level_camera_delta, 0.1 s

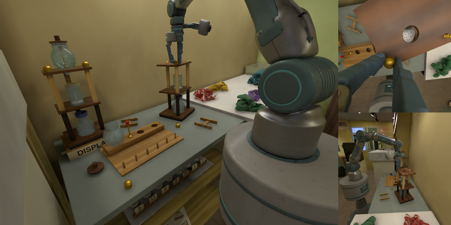R 46 96 906, 0 100 0, 96 0 26, 25. Base. Camera 453, -2 41 91, 100 6 0

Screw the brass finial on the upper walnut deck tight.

R499500496500538500496 B500500500
